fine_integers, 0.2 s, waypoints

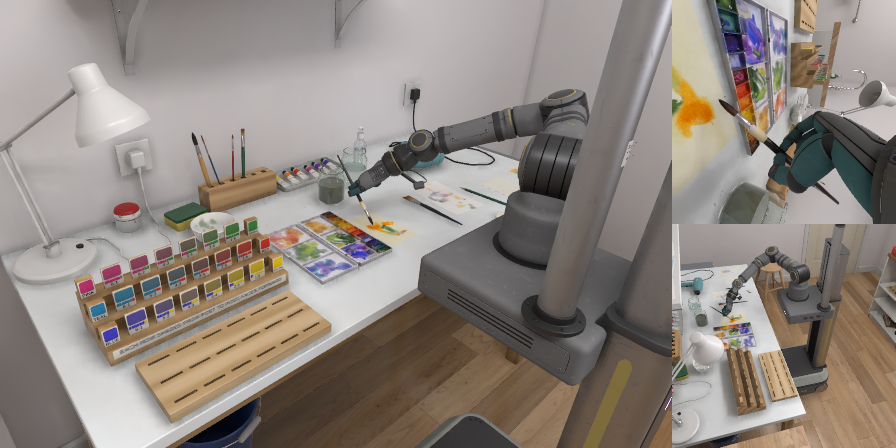R 557 -10 84, 71 0 -71, 0 100 0, 0, tips 15 29 91, 16 46 92, 5 37 54. Base. Camera -274 776 634, 66 -57 -49, -65 -76 2
55741,-967,8355,-26,23555,27,0,1497,2913,9067,1585,4617,9201,505,3726,5395,0,0,0

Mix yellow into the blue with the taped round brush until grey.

55672,-973,8333,-39,23577,50,0,1566,3333,8910,1638,4172,8952,506,3683,5333,0,-2,0
